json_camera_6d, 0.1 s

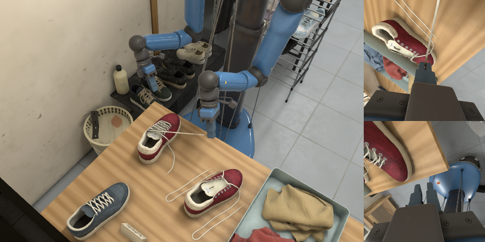R -133 -157 1494, 28 82 50, -50 -32 81, 13. L 117 54 1249, 9 91 41, 41 -41 81, 2. Base. Camera 2039, 2 -59 -81
{"right": {"position": [-0.133, -0.157, 1.494], "rotation": [-0.822, 0.473, -0.317, -0.497, -0.323, 0.806], "gripper": 0.013}, "left": {"position": [0.117, 0.054, 1.249], "rotation": [-0.906, -0.097, 0.413, 0.414, -0.412, 0.812], "gripper": 0.002}, "base": [0.000, 0.000, 0.000]}

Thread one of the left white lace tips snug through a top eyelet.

{"right": {"position": [-0.133, -0.157, 1.494], "rotation": [-0.821, 0.475, -0.317, -0.497, -0.322, 0.806], "gripper": 0.013}, "left": {"position": [0.116, 0.052, 1.251], "rotation": [-0.915, -0.093, 0.392, 0.393, -0.415, 0.820], "gripper": 0.000}, "base": [0.000, 0.000, -0.001]}
